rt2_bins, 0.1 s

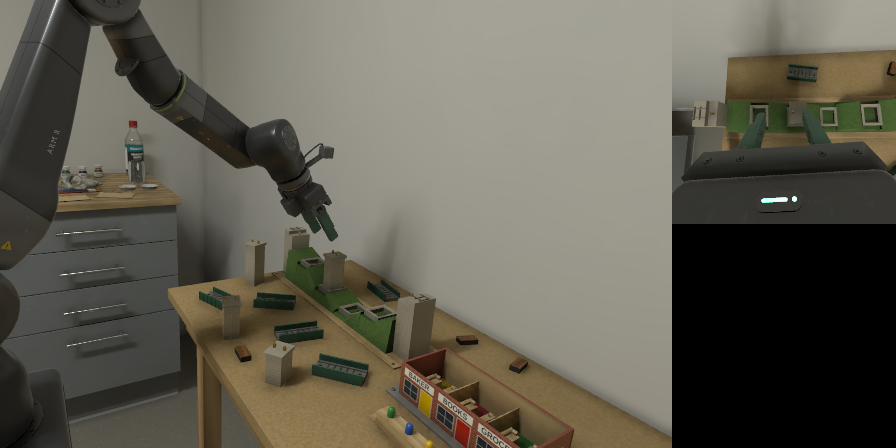R 666 127 154, 56 4 -83, 5 -100 -1, 52. Base. Camera 159 -662 419, 55 80 -26, 83 -55 6

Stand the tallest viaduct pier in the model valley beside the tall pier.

0 116 141 128 128 130 138 134 128 128 128
